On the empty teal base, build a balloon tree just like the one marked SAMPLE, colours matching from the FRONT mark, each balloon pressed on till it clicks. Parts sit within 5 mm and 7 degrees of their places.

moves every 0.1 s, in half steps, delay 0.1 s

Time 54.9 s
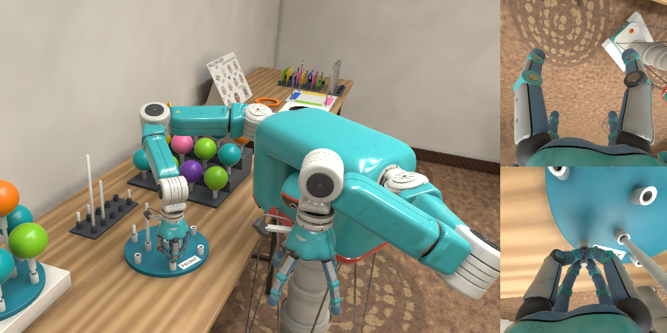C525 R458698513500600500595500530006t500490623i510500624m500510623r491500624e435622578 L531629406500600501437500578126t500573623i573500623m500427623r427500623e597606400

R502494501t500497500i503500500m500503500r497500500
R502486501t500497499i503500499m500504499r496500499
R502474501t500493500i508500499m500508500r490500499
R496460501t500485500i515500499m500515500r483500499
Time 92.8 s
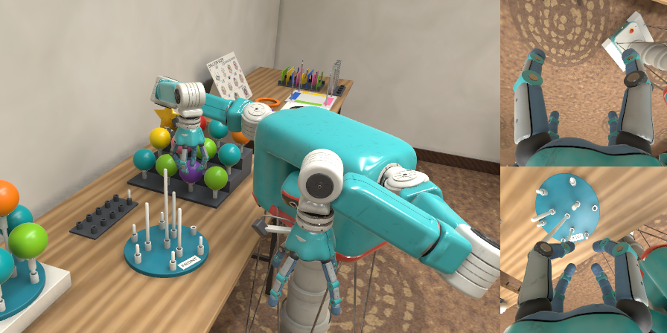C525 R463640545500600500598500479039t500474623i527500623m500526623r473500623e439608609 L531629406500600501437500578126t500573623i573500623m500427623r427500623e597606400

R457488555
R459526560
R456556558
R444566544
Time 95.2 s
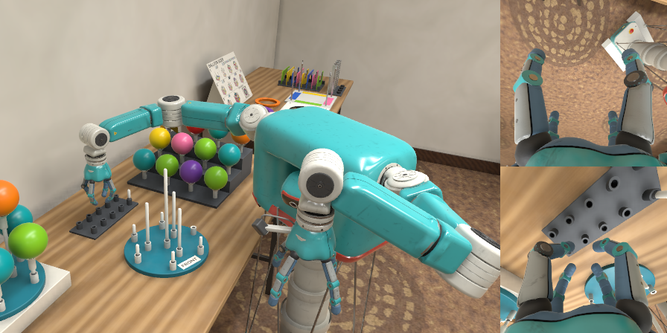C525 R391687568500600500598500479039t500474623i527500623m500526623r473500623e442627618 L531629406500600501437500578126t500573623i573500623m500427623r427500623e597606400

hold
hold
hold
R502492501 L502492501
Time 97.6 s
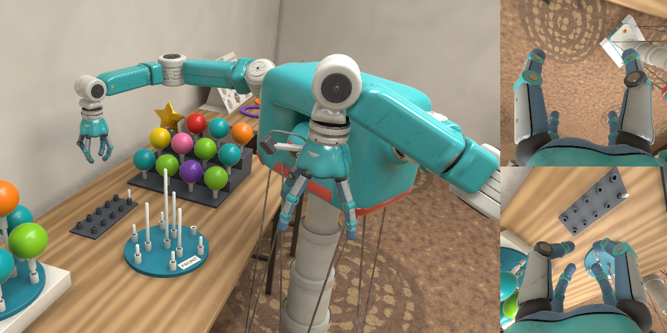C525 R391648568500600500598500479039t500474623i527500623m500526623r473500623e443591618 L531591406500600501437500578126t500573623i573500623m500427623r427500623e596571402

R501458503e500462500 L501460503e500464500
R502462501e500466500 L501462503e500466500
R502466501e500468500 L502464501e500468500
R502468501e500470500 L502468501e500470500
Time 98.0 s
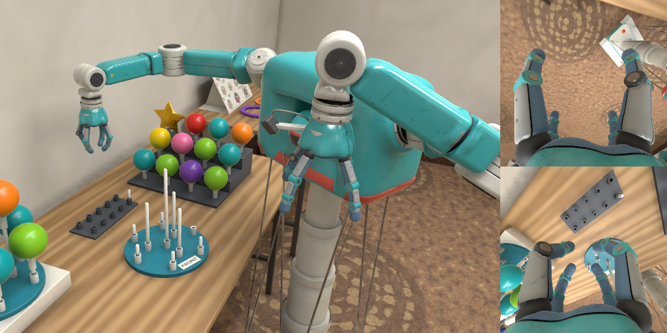C525 R391640568500600500598500479039t500474623i527500623m500526623r473500623e443581618 L531582406500600501437500578126t500573623i573500623m500427623r427500623e596561402

R502466501e500470500 L502466501e500470500
R502468501e500472500 L502468501e501474498
R499462502e500466500 L502464501e501468498
R501460503e500462500 L501460503e500462500
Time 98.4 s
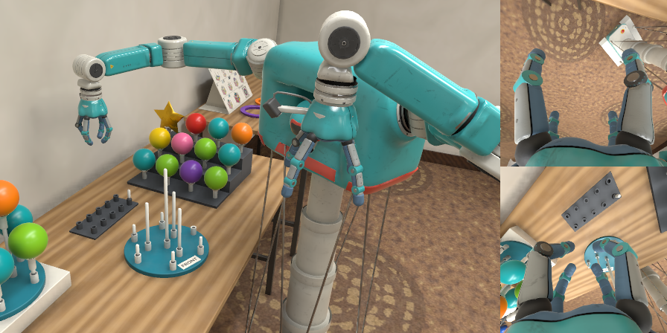C525 R391634568500600500598500479039t500474623i527500623m500526623r473500623e443576618 L531576406500600501437500578126t500573623i573500623m500427623r427500623e596556402

R502462501e500464500 L501462503e500464500
R502472501e500470500 L501470503e503470499
R502482501e500478500 L502480501e503478499
R501492503
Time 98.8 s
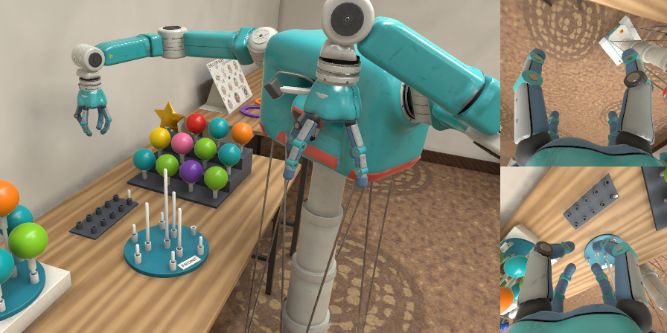C525 R391627568500600500598500479039t500474623i527500623m500526623r473500623e443568618 L531569406500600501437500578126t500573623i573500623m500427623r427500623e596548402

hold
hold
R502494501
R502494501
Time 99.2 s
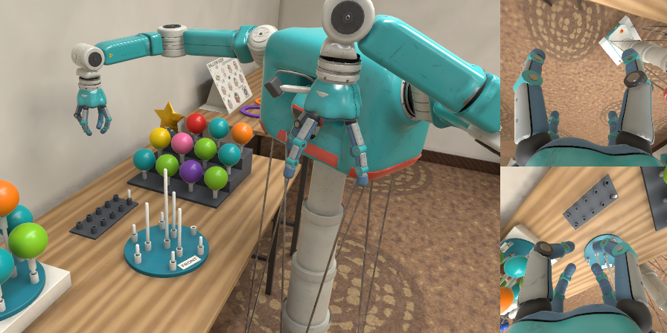C525 R391627568500600500598500479039t500474623i527500623m500526623r473500623e443567618 L531569406500600501437500578126t500573623i573500623m500427623r427500623e597547402

R503498503
R508520518
R516544533
R522566544498502499500
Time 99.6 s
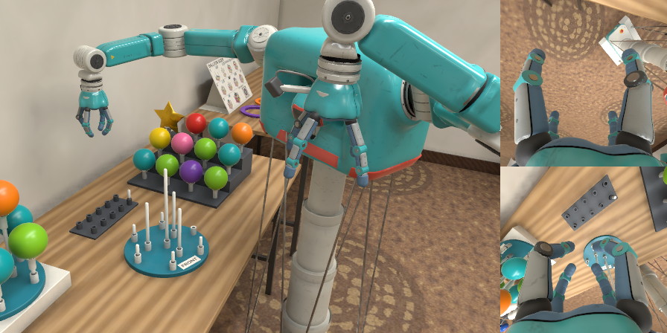C525 R392630570500600500598500479039t500474623i527500623m500526623r473500623e444568619 L531569406500600501437500578126t500573623i573500623m500427623r427500623e597547402

R525582549 L501496503
R524590551
R523592549
R522592551
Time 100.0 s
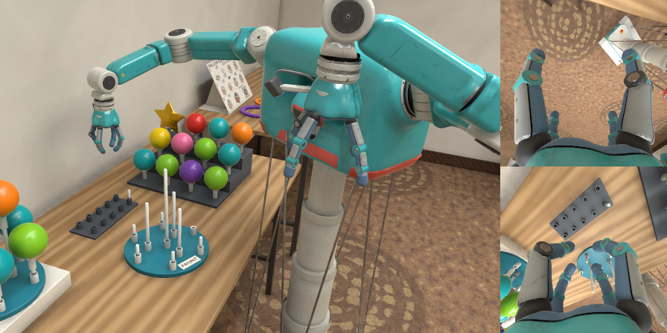C525 R397649581500600500598500478039t500474623i527500623m500526623r473500623e448572626 L531569406500600501437500578126t500573623i573500623m500427623r427500623e597547402

R523590553
R525588556499502502500
R525586556
R526586552
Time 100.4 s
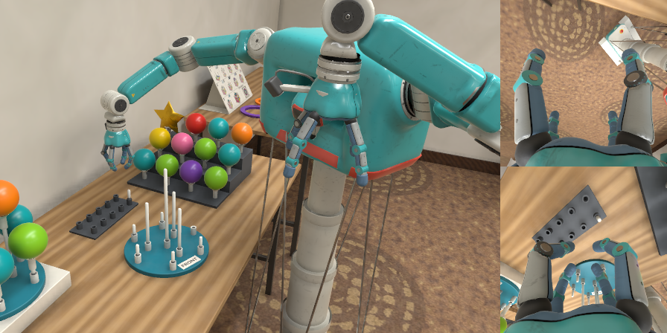C525 R402669592500600500597500478039t500474623i527500623m500526623r473500623e452580630 L531569406500600501437500578126t500573623i573500623m500427623r427500623e597547402

R525582547
R519568537
R511550521500502500500
R505526508
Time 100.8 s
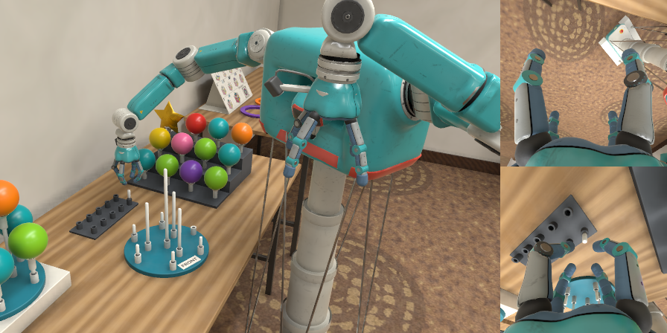C525 R406686601500600500597500478039t500474623i527500623m500526623r473500623e456588632 L531569406500600501437500578126t500573623i573500623m500427623r427500623e597547402

hold
hold
hold
R497514501t500504500i496500500m500495500r506500500
R496532501
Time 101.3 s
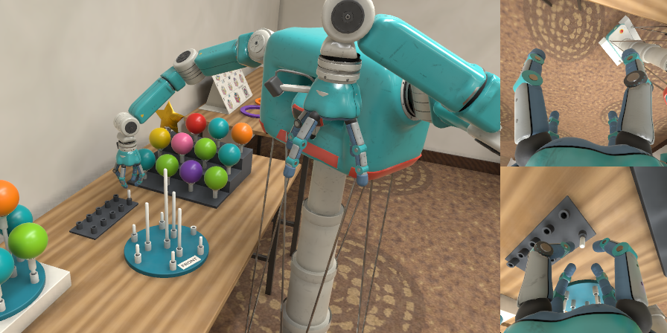C525 R407688602500600500597500477039t500474623i527500623m500526623r473500623e456590631 L531569406500600501437500578126t500573623i573500623m500427623r427500623e597547402

R498538499t500504500i496500500m500495500
R500534500t500504500i496500500m500495500r506500500
R501528503t500504500i496500500m500495500r506500500
R501520503t500504500i496500500m500495500r506500500
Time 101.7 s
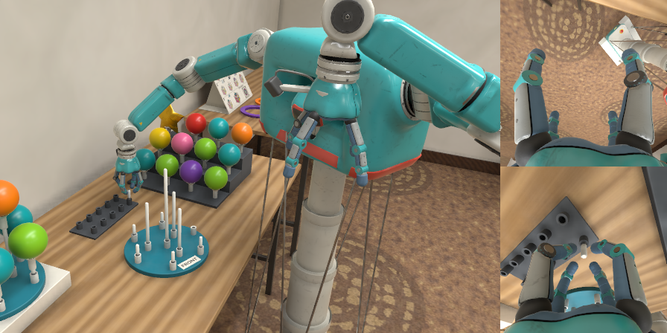C525 R406696602500600500597500477030t500478623i522500623m500521623r479500623e456597626 L531569406500600501437500578126t500573623i573500623m500427623r427500623e597547402

R502510501t500504500i496500500m500495499r506500499
Rt500504500i496500500m500495499r506500499
Rt500504500i495500500m500495500r506500500
Rt500504500i495500500m500496500
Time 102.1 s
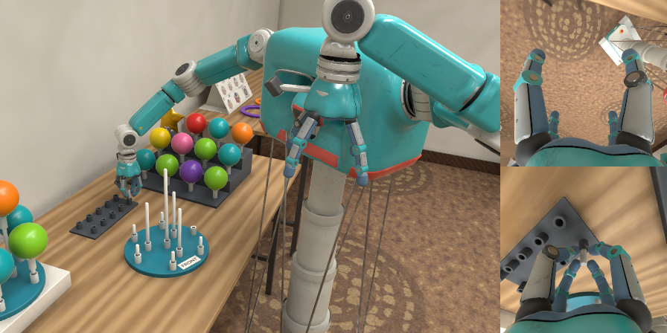C525 R406699602500600500597500477019t500483623i518500623m500516623r486500623e457599624 L531569406500600501437500578126t500573623i573500623m500427623r427500623e597547402

Rt500504500i495500500m500496500r505500500
Rt500504500i495500500m500495500r506500500
Rt500504500i495500500m500495500r506500500
R502496501t500504500i495500500m500495500r504500500
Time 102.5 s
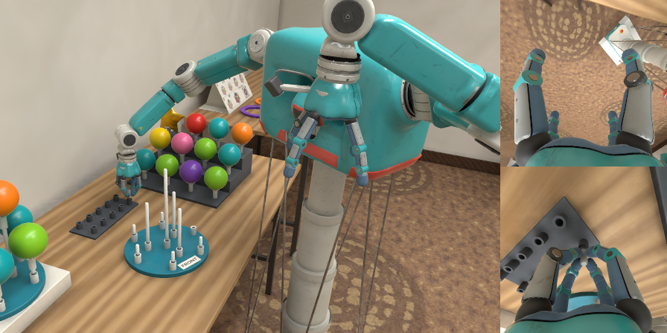C525 R406699602500600500597500477009t500488623i513500623m500511623r491500624e457599624 L531569406500600501437500578126t500573623i573500623m500427623r427500623e597547402

R502486501t500499500i500500499m500495500r500500499
R501472503t500503498i494500497m500495497r507500496
R499462502t500508496i487500493m500489493r514500492
R506458496t500512493i482500489m500485489r519500488
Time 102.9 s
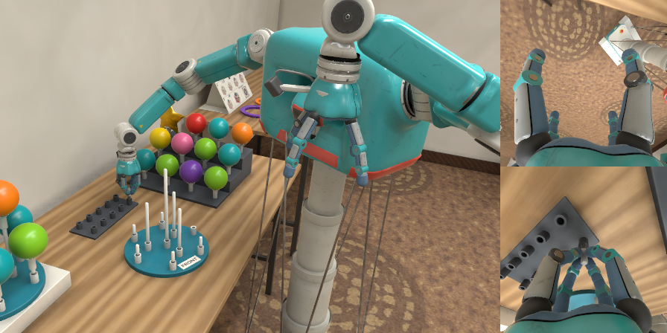C525 R406697602500600500597500477007t500488623i513500624m500508624r492500624e456597626 L531569406500600501437500578126t500573623i573500623m500427623r427500623e597547402

R529462479i482500490r518500489
R555472460m500486491
R574482448t500511494m500487492
R582488443
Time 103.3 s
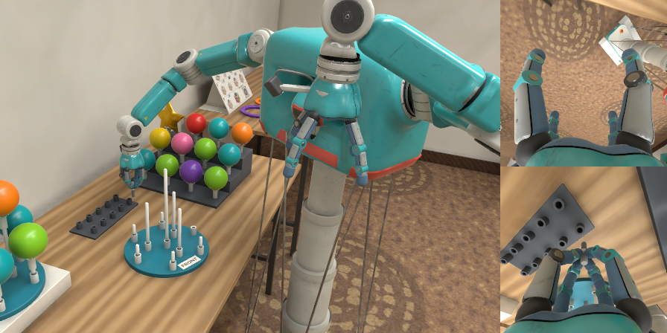C525 R412689597500600500597500477004t500490623i512500623m500507622r494500623e457590632 L531569406500600501437500578126t500573623i573500623m500427623r427500623e597547402

R588492445
R589494447501498498500
R592496452
R595498456
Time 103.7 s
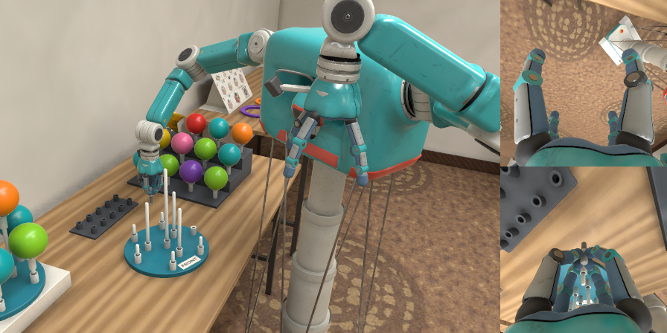C525 R430688585500600500597500478004t500490623i512500623m500507622r494500623e458589634 L531569406500600501437500578126t500573623i573500623m500427623r427500623e597547402

R595500460
R595500462i482499490r516499490
R594498457
R589494449500498500500
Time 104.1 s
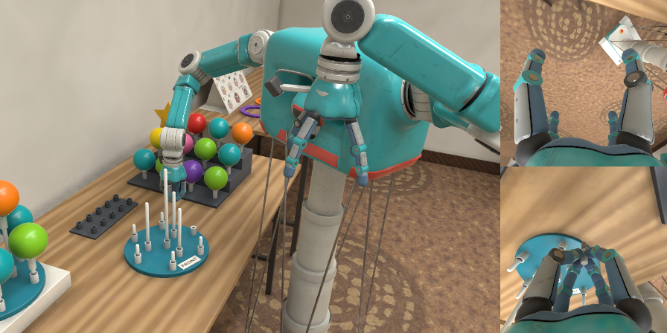C525 R451688576500600500598500478004t500490623i512500623m500507622r494500623e461594634 L531569406500600501437500578126t500573623i573500623m500427623r427500623e597547402

R569488438i482499490r516499491
R546484432i482499490m501487493r516499491
R525498449i482499489r516499490
R512514472i482498490m501487493r516498490
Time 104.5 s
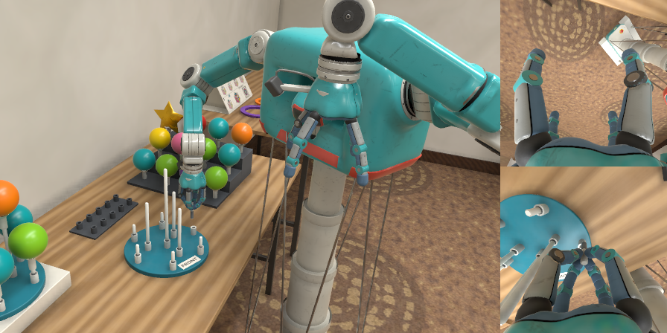C525 R466687562500600500598500479004t500490623i512500623m500507622r494500623e462603628 L531569406500600501437500578126t500573623i573500623m500427623r427500623e597547402

R503512491i482498490m501487492r516498490
Ri482498490m501487492r516498490
Ri482498490m501487492r516498490
Ri482498490m501487492r516498490
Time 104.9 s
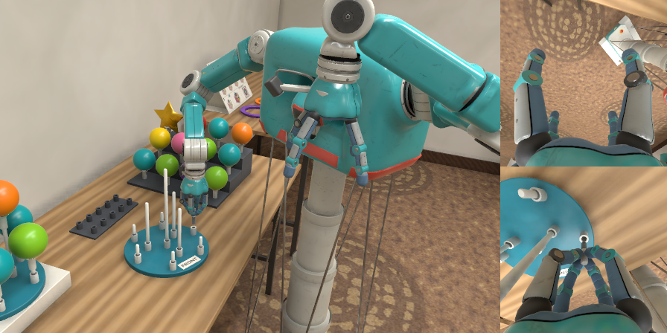C525 R468689559500600500598500479004t500490623i512500623m500507622r494500623e463607625 L531569406500600501437500578126t500573623i573500623m500427623r427500623e597547402

Ri482498489m501487492r516498490
Ri482498489m501487492r516498490
Ri482498489m501487492r516498490
R501500503i482498489m501487492r516498490
Ri482498489m501487492r516498490
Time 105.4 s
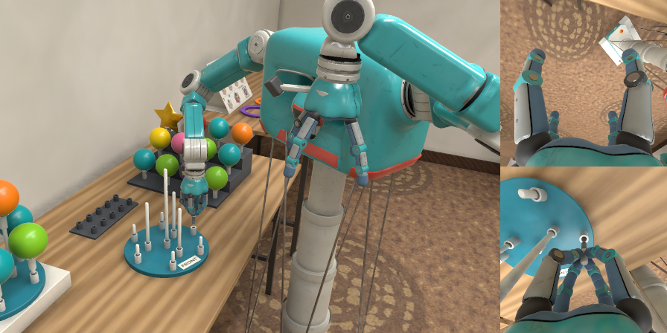C525 R468689559500600500598500479004t500490623i512500623m500507622r494500623e463607625 L531569406500600501437500578126t500573623i573500623m500427623r427500623e597547402

Ri482498489m501487492r516498490
Ri482498489m501487492r516497490
Rt500512493i482497489m501487492r516497490
R500500500i482497489m501488492r516497490
R500508500i482497489m501488492r516497490
R500512500i482497489m502488492r516497490
R501512503i482497489m502488492r516497490e499500496
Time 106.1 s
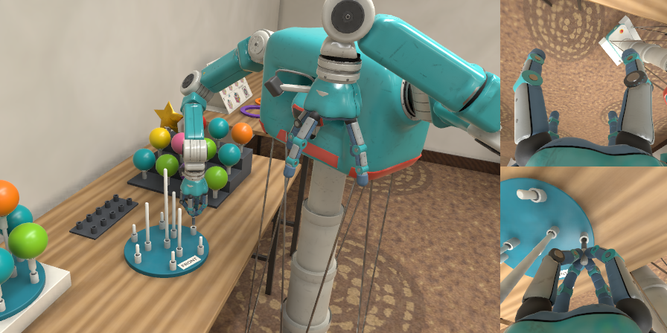C525 R467690559500600500598500479004t500490623i511500623m500507622r494500623e463607625 L531569406500600501437500578126t500573623i573500623m500427623r427500623e597547402

R501512503i482497489m502488493r516497490
R500514500i482497489m502488493r516497490
R503516499i482497489m502488493r516497490
R502518501i482497489m502488493r516497490
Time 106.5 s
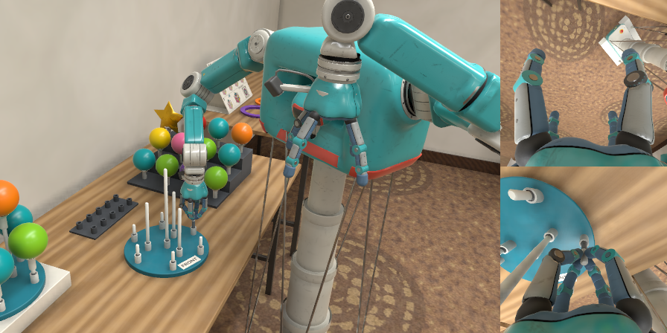C525 R467693559500600500598500479004t500490623i511500623m500507622r494500623e463608624 L531569406500600501437500578126t500573623i573500623m500427623r427500623e597547402

R502518501i482497489m502488493r516497490
R501518498i482497489m502488493r516497490
R501512498i482497489m502488493r516497490
Ri482497489m502488493r516497490
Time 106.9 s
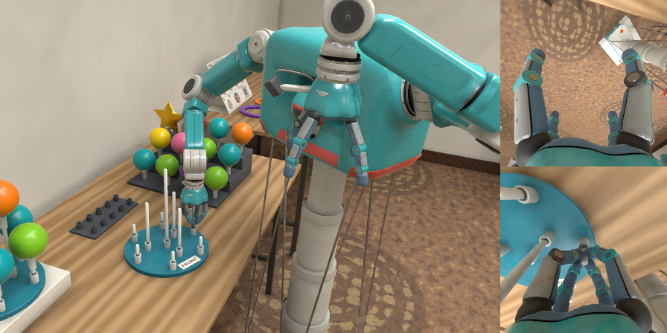C525 R468698559500600500598500479004t500490623i511500623m500507622r494500623e465610622 L531569406500600501437500578126t500573623i573500623m500427623r427500623e597547402

R502498501i482497489m502488493r516497490
Ri482497489m502488493r515497490
Ri482497489m502488493r515497490
Rt500506497i490498495m501494497r508498496
Rt500500501i499500500m500499500r500500501
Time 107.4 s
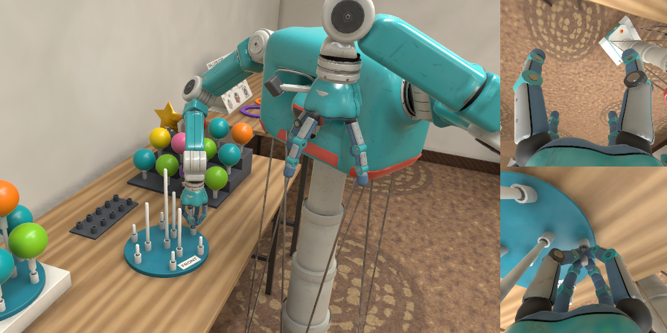C525 R468699559500600500598500479004t500490622i512500623m500507622r494500623e465611622 L531569406500600501437500578126t500573623i573500623m500427623r427500623e597547402

R500494500t500498500i501500500m500502500r499500500
R500494500t500497500i503500500m500503500r498500500
R500488500t500497499i503500499m500504499r497500499
R502474501t500492499i508500499m500509500r488500499
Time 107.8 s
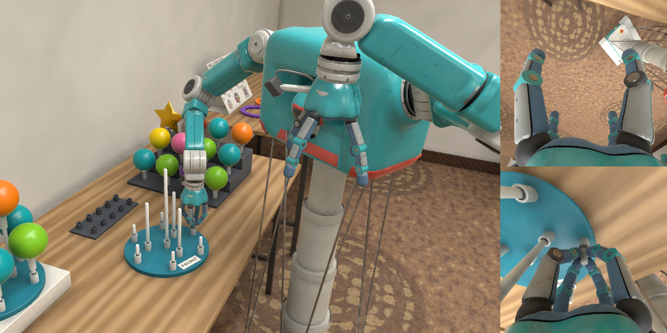C525 R468698559500600500598500479009t500487623i514500623m500510623r492500624e465611622 L531569406500600501437500578126t500573623i573500623m500427623r427500623e597547402

R503464510t500485500i515500500m500517501r480500500
R508456526498496499500t500478500i522500500m500524501r474500500
R510456542498488499500t500474501i527500501m500528501r471500500
R511462551496476501500t500472500i529500500m500530500r471500500
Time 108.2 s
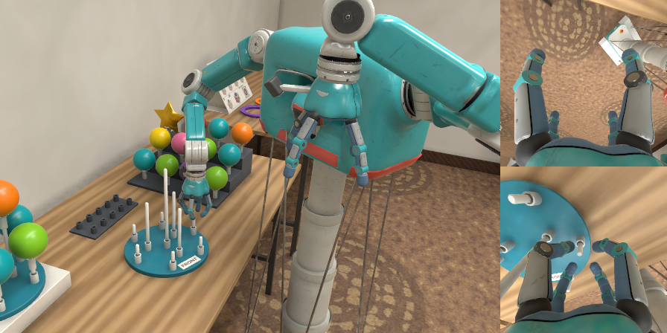C525 R469689564500600499599500483053t500465623i534500623m500531623r468500624e463604629 L531569406500600501437500578126t500573623i573500623m500427623r427500623e597547402

R513468552494468500500t500472500i530500500m500530500r470500500
R512474545494466498500i521500499m500523499r478500499
R510480538496466499500i512500499m500514499
R508480537497466501500r494500499
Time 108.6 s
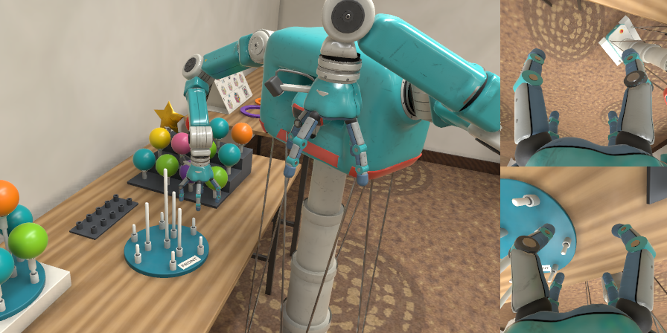C525 R471684572501600496600499505106t500439623i560500624m500559624r441500624e463595636 L531569406500600501437500578126t500573623i573500623m500427623r427500623e597547402

R508480537497464501500e493454519
R510482538498464499500
R509482535498466499500
R510482538500466500500
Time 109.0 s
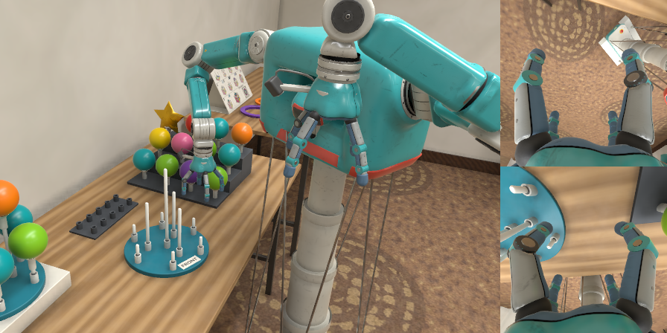C525 R473680580502600495595499531111t500437623i562500623m500562623r437500623e462586641 L531569406500600501437500578126t500573623i573500623m500427623r427500623e597546402

R510480538503466499500
R508482537503466499500
R508482537503466497500
R508482537506466496500
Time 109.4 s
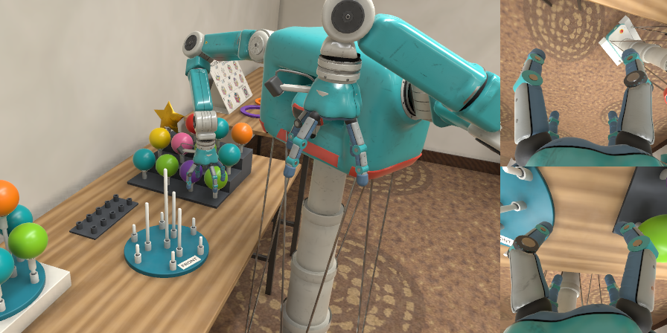C525 R475676589504600497584498555112t500437623i563500623m500562623r437500623e462577644 L531569406500600501437500578126t500573623i573500623m500427623r427500623e597546402

R509482535506466496500
R508484537506468496500
R508484537506468494500
R508484537507466492500
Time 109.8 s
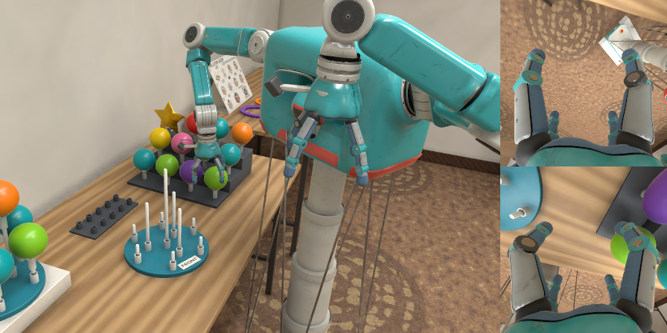C525 R476673597508600503567492574112t500437623i563500623m500562623r437500623e462570646 L531569406500600501437500578126t500573623i573500623m500427623r427500623e597546402

R506486536505466491500
R508486537506468489500
R508486537506468489500
R506488536506468489500
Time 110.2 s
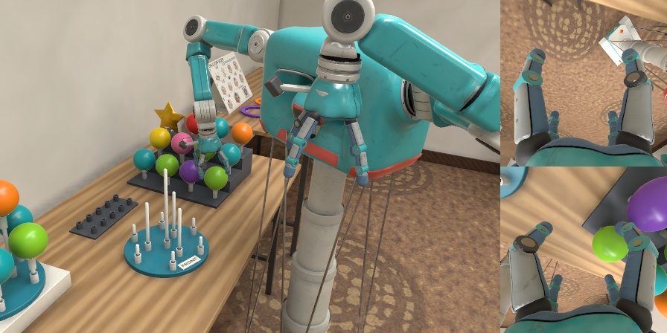C525 R478670605513598511545484588112t500437623i563500623m500562623r437500623e462564646 L531569406500600501437500578126t500573623i573500623m500427623r427500623e597546402

R506490536506468489500
R505492538505468491500
R505494540503468491500
R505494540504466489500
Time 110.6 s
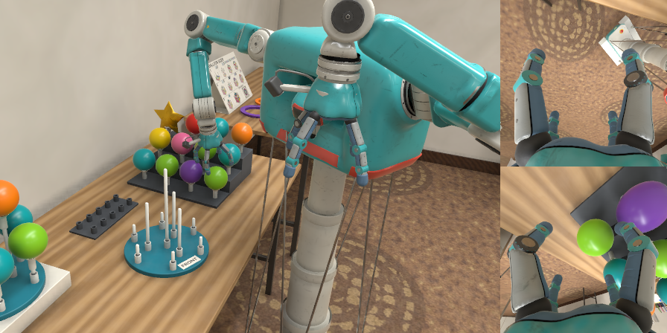C525 R479668614517597519518478596112t500437623i563500623m500562623r437500623e463559647 L531569406500600501437500578126t500573623i573500623m500427623r427500623e597546402

R507496539504466489500
R507498539503468491500
R507496539501468492500
R510492538501466492500
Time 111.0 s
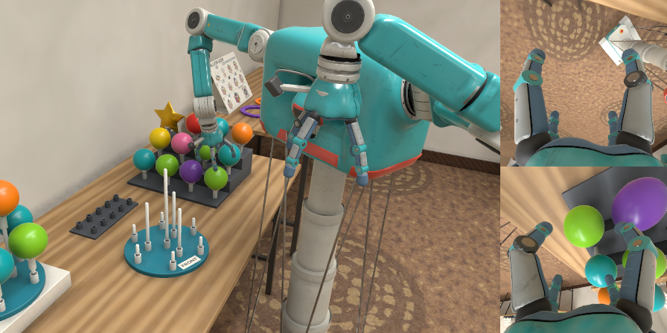C525 R481668622519595526495475597112t500437623i563500623m500562623r437500623e464558648 L531569406500600501437500578126t500573623i573500623m500427623r427500623e597546402

R514488539503466492500
R517484540504466495500
R524480551503470497500
R532474565501476496500
